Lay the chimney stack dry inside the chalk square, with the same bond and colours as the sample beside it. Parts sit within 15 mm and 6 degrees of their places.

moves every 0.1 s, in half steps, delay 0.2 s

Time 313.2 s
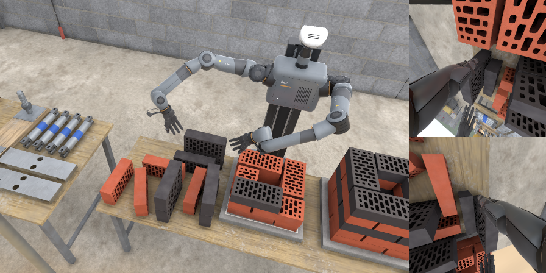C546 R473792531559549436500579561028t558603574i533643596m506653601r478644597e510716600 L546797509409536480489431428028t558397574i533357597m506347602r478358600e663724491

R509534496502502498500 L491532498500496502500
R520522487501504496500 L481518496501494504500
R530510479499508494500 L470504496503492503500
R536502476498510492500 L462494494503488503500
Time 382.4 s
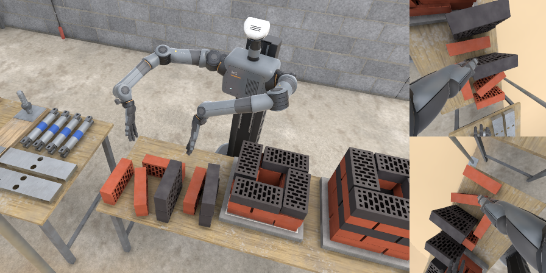C546 R428770515579535449455589493028t558603574i533643596m506653601r478644597e448719618 L477770499408529472467406511028t558397574i533358596m506347602r478356597e589698499

R498562498 L498562498
R498578498 L498578498
R500592500 L500592500
R502598500 L502598500
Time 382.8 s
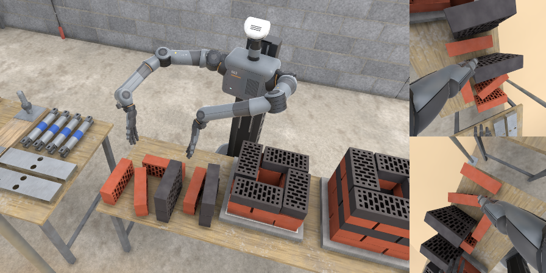C546 R427783515579535449456589493028t558603574i533643596m506653601r478644597e448725617 L477783499408529473467406511028t558397574i533358596m506347602r478356597e585705499

R500592500 L502592500e475550506
R500582500 L502584500e479546507
R500566500 L502566500e485540505
R500548502 L502546502e487530505
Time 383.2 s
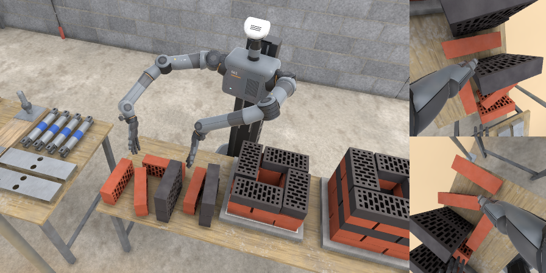C546 R428805516579535450456589492028t558603574i533643596m506653601r478644597e449735613 L477805499408529473467406511028t558397574i533358596m506347602r478356597e580716500

R500524500 L500524502
hold
hold
L502498500
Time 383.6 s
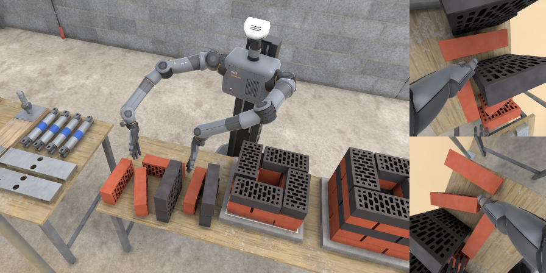C546 R428809516579535449455589493028t558603574i533643596m506653601r478644597e449739611 L477809499408529473467406511028t558397574i533358596m506347602r478356597e579720501

hold
hold
hold
R502498500 L500498498
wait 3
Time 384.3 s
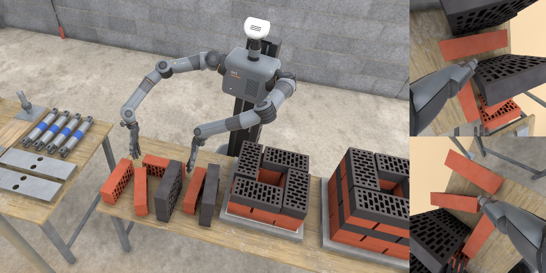C546 R428809515579535449455589493028t558603574i533643596m506653601r478644597e449738611 L477809498408529473467406511028t558397574i533358596m506347602r478356597e579720501

R503508503 L503508503
R504516507 L502518508
R504528507 L502530510
R503538505 L502538508
R503544505 L501544506
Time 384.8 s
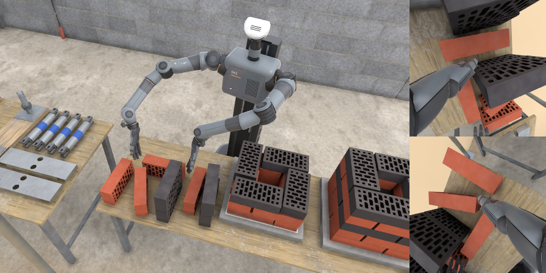C546 R428812517579535449455589493028t558603574i533643596m506653601r478644597e450740611 L478813500408529473467406511028t558397574i533358596m506347602r478356597e578722501

R502542502 L498544502
R511532495499500496500 L493532504501500504500
R525520492498498490500 L485516505504498509500
R540504487497498484500 L477502507505498515500
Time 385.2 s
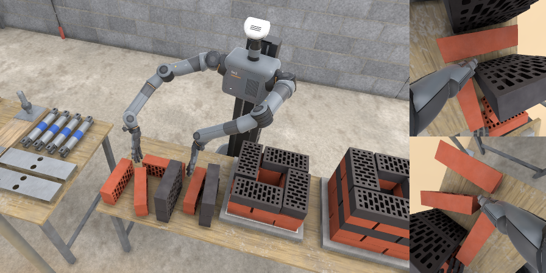C546 R430821517579534450457590492028t558603574i533643596m506653601r478644597e451746609 L477821501408528473468406511028t558397574i533358596m506347602r478356597e576729503

R550496485496498482500r500501499 L473494506506498517500e497512505
R552496484498496482500r500497503 L463488508508500517500
R552500484498496480500r501495508 L453486510508498517500r501507510
R548498485m500492511r501492513 L458484512m500503503r501511515
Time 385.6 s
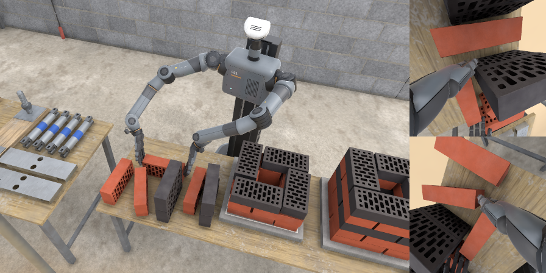C546 R435821515582529450462592490032t558603574i533643596m506661591r477654583e452747609 L473821500406522473475404508029t558397574i533358596m506345599r477347585e575731504

R542494486498498480500m500489515r501488518e502506491 L464482514508496517500m500505506r502515520
R540486485i500498503m500488517r502486520 L468476511m500506507r502517523
R539476481i500497503m500484521r502485522 L469466509r502519526
R539470481i500498502m500485521r502482525 L470460505m500510511r503521528
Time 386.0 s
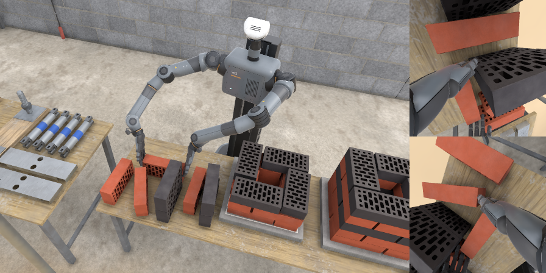C546 R436820514582529451462592491034t558603574i534645594m506663587r477656579e451745609 L471820500406524474473404509032t558397574i533358596m506341593r477344578e574730504

R537468483494500483500i500499501m500481524r502480527 L470460505509494521500m500510513
Ri500498502m500479525r502479527 L471468509m500512515r503526533
R540484485m500481522r503477528 Lm500513516r503525532
Rm500480522r503476528 Lm500514516r504530535
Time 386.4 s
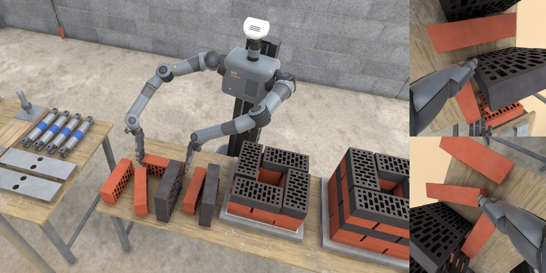C546 R435817514582529451462592491032t558603574i533643596m506661590r477655581e451743609 L471817500406524474473404508032t558397574i533357596m506340592r477343577e575728504

Rm500480522r503474529 Lm500514516r504532535
Rm500480522r503472530 Lm500515516r504534536
Rm500478523r503471530 Lm500515516r504533535
Rm500477524r503470531 Lm500515516r504535535
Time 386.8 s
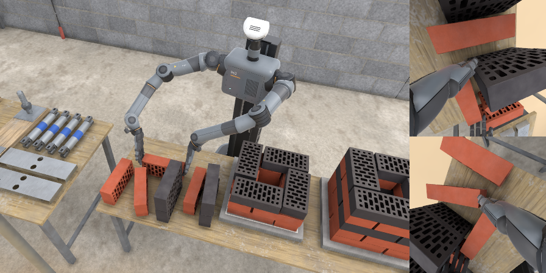C546 R435817513582530451461591491031t558603574i533641598m506660592r477653584e451743609 L471818499407525474472404509030t558397574i533357596m506344597r477346582e575728504

Ri500501499m500476524r504468531 Lr504536535
Ri500502498m500475524r504467532 Lm500513513
Rm500475524r504467531 Lm500514514
Ri500501499m500475524 Lm500514514
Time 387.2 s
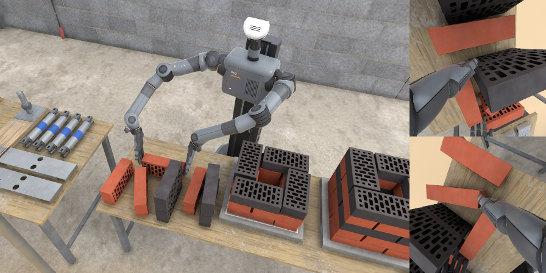C546 R434817514581531451460591491030t558603574i533642597m506657595r477651587e451743609 L472818499407526475471405509029t558397574i533357596m506346600r477347585e575727504

Rm500475523 Lm500514514
Rm500474524
R554486484m500472524 L462470513m500515514
R554470484m500472525 L462454513
R552450484m500470525r503469527 L462434513m500515515
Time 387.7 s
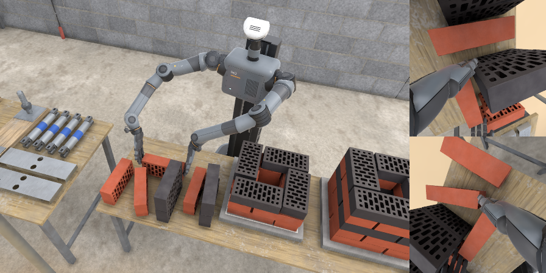C546 R434817514581532451459591491030t558603574i533643596m506656598r477650590e450742610 L472818499407526475471405509029t558397574i533357596m506346600r477348586e575727504

R551424482 L462410513e505480495
R554408484r503469526 L462392515m500515515e508466492
R552392484r503468526 L462376513e513456493
R552384486 L462368513509492529500
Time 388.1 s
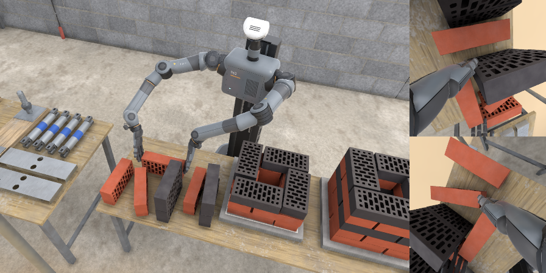C546 R433807514581532450459591491029t558603574i533643596m506654600r478649591e449735613 L472808499407527475470405509029t558397574i533357596m506346600r477348586e577718502

R552378484m500471523 L463364510m500515514
R552378484m500471523e497460507 L463362510r504534532
R552378484m500471523e499464506 L465362510
R550380485492498475500m500470523 L467364509m500516515
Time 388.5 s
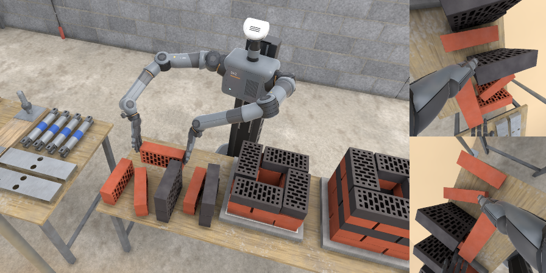C546 R433782514581532450459591492028t558603574i533643596m506653601r478647593e448724618 L472783499407527474470405508029t558397574i533357596m506346600r477348586e583706500

R552386484494498475500 L469370507m500517515
R551392482494502473500 L472376504
R555406473495508468500m500471522 L483394498507490531500m500517515
R560426466496512466500 L492412490509486533500
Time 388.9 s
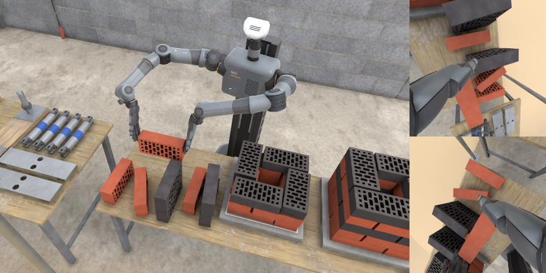C546 R433761514580532449459591493028t558603574i533643596m506653602r478647593e448717620 L473762499407528475470405509028t558397574i533357596m506347601r477348587e589697500

R566448457498520462500 L502436483511486532500m500516515
R569464450499526459500 L509454475511484532500
R572476445501530457500m500474519r503470525 L516466472513482532500m500516515e539494491
R573478443500532455500 L520468469514482534500
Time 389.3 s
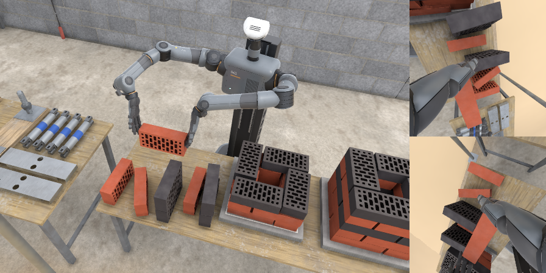C546 R435752509575528440464593499027t558603574i533643596m506650604r478647593e448714619 L478753494408526473471405506028t558397574i533357596m506348602r477348587e598694498

R577480442500534453500 L523468466514484534500m500515513
R579480441502536452500 L527468463513484532500m500514513
R584480438502536452500 L532466460511482532500m500513512
R588480437500536453500m500479514 L536468459513482532500
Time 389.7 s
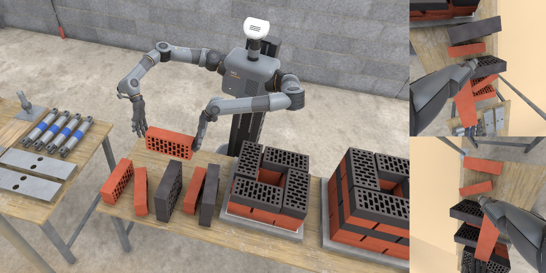C546 R440751499563522426478597510025t558603574i533643596m506646608r478648592e448714617 L489753485408525469473404501027t558397574i533357596m506349604r477348587e610695495

R591484441498536453500m500483511r503468526e500504480 L541468456513484532500
R594488446498536453500m500486509 L544468451511486532500
R597490450498534453500m500493505 L548468448511486532500
R602490451498532455500m500497502 L552470449513484530500m500509507
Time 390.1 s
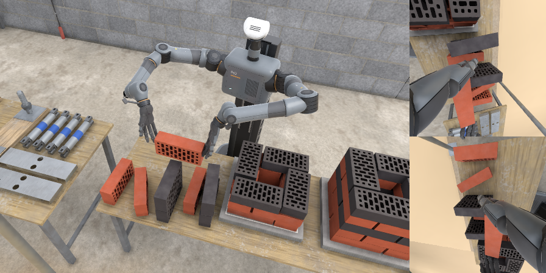C546 R449751489549518415493598517021t558603574i533643596m506638615r478648592e448713613 L504752473409525466475403497027t558397574i533357596m506351606r477348586e627697495

R606488450496530456500m500501500 L554472449512486528500m500507506e571516515
R610488451495528458500m500504498 L557474450512488528500m500504503
R612486450493526461500m500506496 L559476452512490528500m500504503
R614482450492524463500m500512490 L561476452512490526500m500503502
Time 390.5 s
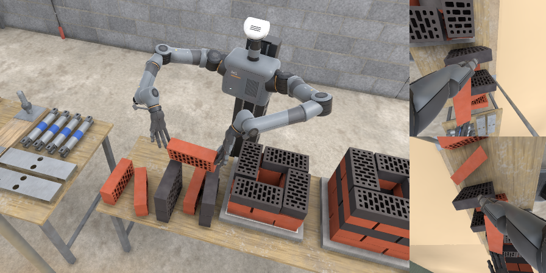C546 R462753481538515409508598519020t558603574i533643596m506636617r478647593e449714607 L522752459409524466477403495024t558397574i533357596m506355609r477349588e643701498

R617480447492522465500m500513488 L559478452512492524500m500501501r504531528
R615480448490520465500m500511489 L557478454511492522500
R612480450490518465500e513496448 L550480460511492522500m500498499
R603478454489518468500e518492443 L542480466511494522500m500493494
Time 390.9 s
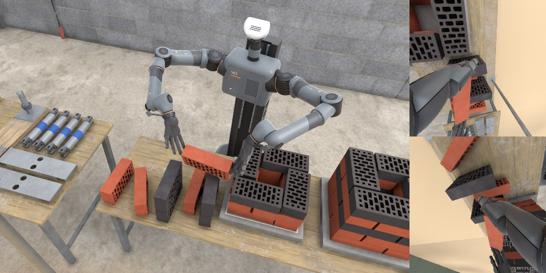C546 R482755471532511406518597517027t558603574i533643596m506650604r478647593e450713598 L543752443408523469478403495024t558397574i533357596m506356610r477350589e655706503

R585474460490518472500m500501499e515496456 L526480478m500492492r504533529
R569476470491516471500e513500464 L508478490513492522500m500493493
R549476479492516473500e507504478 L489478505r504531527
Re504502489
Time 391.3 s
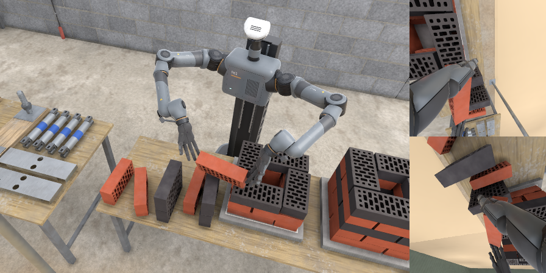C546 R494755465530508405522596515028t558603574i533643596m506653602r478647593e453711589 L554752435407522471478403496027t558397574i533357596m506350604r477350590e660708506

R526474490490514476500
hold
L468478522513488522500r504531527
hold
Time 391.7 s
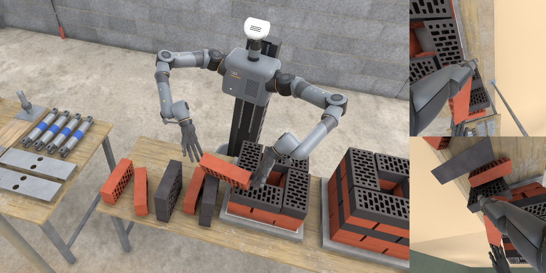C546 R495755464530509405522596516028t558603574i533643596m506653602r478647593e454711589 L556752434407522472478403496028t558397574i533357596m506347602r478351591e660708506

hold
hold
B494500502
B484500506
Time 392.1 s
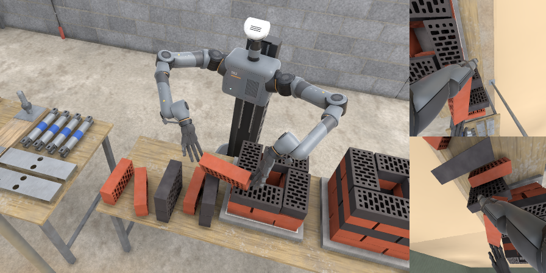C546 R495755464530509405522596516028t558603574i533643596m506653602r478647593e454711589 L556752434407522471478402496028t558397574i533357596m506347602r478351591e660708506

B472500511
B462499515
B453499519
B446499520
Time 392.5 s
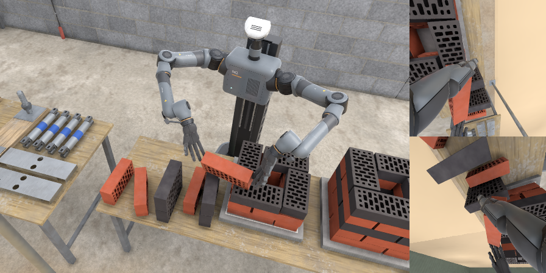C546 R503756470533509406522596517028t558603574i533643596m506653602r478647593e459711596 L564753441407522469478403495028t558397574i533357596m506347602r478351591e668708519

R535466500 L476474532 B440499521
B436499522
B434498524
R525482484 B435498524
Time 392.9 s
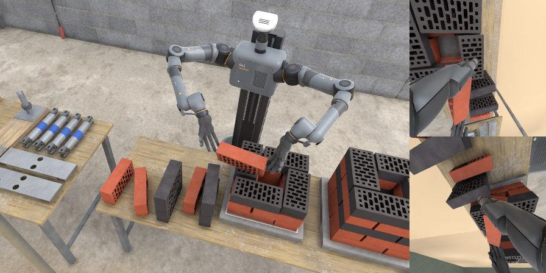C546 R526754491539509408521596518028t558603574i533643596m506653602r478647593e472710610 L589751466410521463479402495028t558397574i533357596m506347602r478351591e686708548

B438499522
B443499518
R526472496 L461478517 B449499517
B457499516
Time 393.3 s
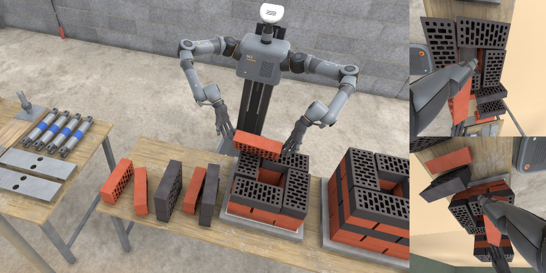C546 R544755509544509411520596519028t558603574i533643596m506653602r478647593e484711627 L608752488412522457479402493028t558397574i533357596m506347602r478351591e701708579

B466499512
B477500507
B489500503
hold
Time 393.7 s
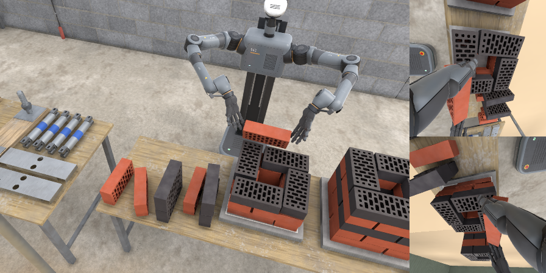C546 R557755524548509413519596520028t558603574i533643596m506653602r478647593e491711638 L622751506414522453480402492028t558397574i533357596m506347602r478351591e709708598

hold
R526478488 L461482511
hold
hold
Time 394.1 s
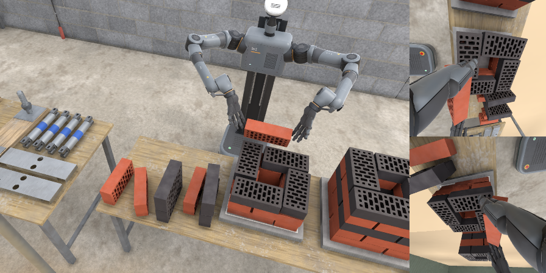C546 R556755524548509413519596520028t558603574i533643596m506653602r478647593e491711638 L622752506414522453479403492028t558397574i533357596m506347602r478351591e709708598

hold
hold
hold
hold
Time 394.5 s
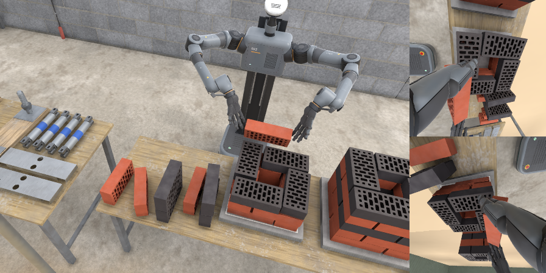C546 R557755525548509413519596520028t558603574i533643596m506653602r478647593e491711638 L622752507414522453480402492028t558397574i533357596m506347602r478351591e710708599

hold
hold
hold
hold
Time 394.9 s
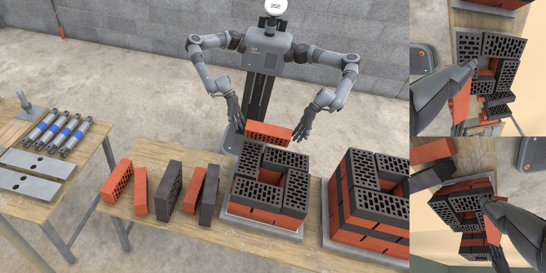C546 R557755524549509413519596520028t558603574i533643596m506653602r478647593e491711638 L622752506414522453479402492028t558397574i533357596m506347602r478351591e710708599

hold
R529476483 L463484508
R529480475 L462490504
R529486467 L461496499
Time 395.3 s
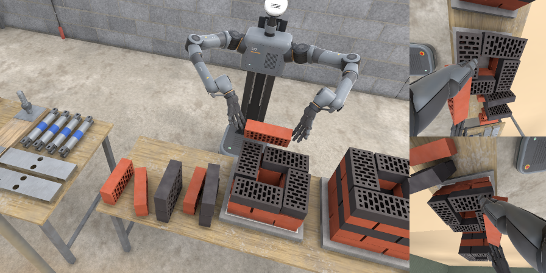C546 R557755524549509413519596520028t558603574i533643596m506653602r478647593e491711637 L622752506414522453479402492028t558397574i533357596m506347602r478351591e709708598

R529492463496514474500 L458502495
R530496469 L459504501r504532527
R530496479 L461504507
R532492489494516475500 L464498514507490523500
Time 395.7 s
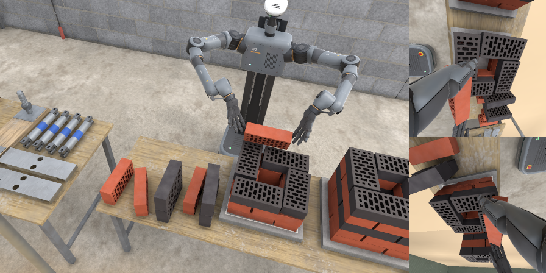C546 R556759518549510413518596521028t558603574i533643596m506653602r478647593e493715633 L622757503414523454479403492028t558397574i533357596m506347602r478351590e708710596

R532490497 L467496518r504531527
R531490499496514474500 L471494517
R530490497496514474500r503469525 L471494515507490523500
R529488491 L471496509r504531526
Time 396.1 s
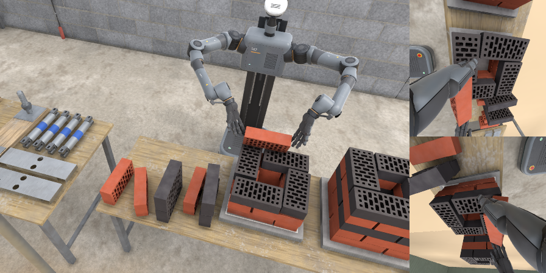C546 R556762517549509413517597520028t558603574i533643596m506653602r478647594e494717632 L622760503414522454479403492028t558397574i533357596m506347602r478351591e708712596

R529488483497514476500r503469524 L469496501r504532526
R528488471 L462496488r504532525
R527490463 L456494477
R525492455 L447494467
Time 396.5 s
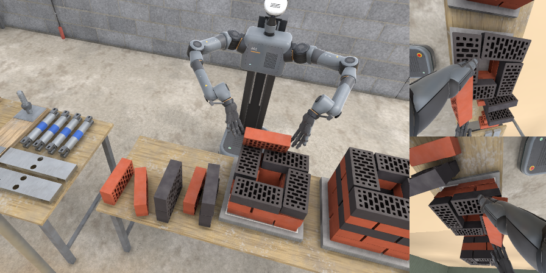C546 R555763516549509413517597520028t558603574i533643596m506653602r478644597e495718631 L623761502414522453479403492028t558397574i533357596m506347602r478354595e707713595

R526496449494514475500 L442494462
R527498445 L437496459508490525500
R527502445496514472500r503474518 L436498459
R529506448r503475518 L436502463
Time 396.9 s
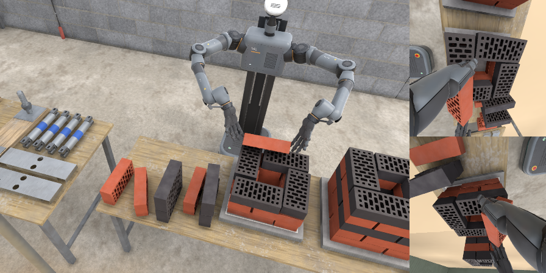C546 R553765508549509413517596520028t558603574i533643596m506653602r478641600e499723626 L620763493415524454478403492028t558397574i533357596m506347602r478354595e700716588

R532508452r503476518 L440504468r504531525
R536506461r502477517 L444502478
R539502473r502477517 L448496489r504531526
R542494485r502477517 L451488501
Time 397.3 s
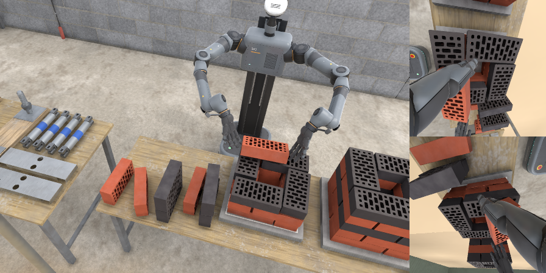C546 R550770497549509413518596520028t558603574i533643596m506653602r478642599e506729620 L616768483414524454477403492028t558397574i533357596m506347602r478351591e691721582

Rr502478517
hold
Rr502479516 Lr504531527
R542484497
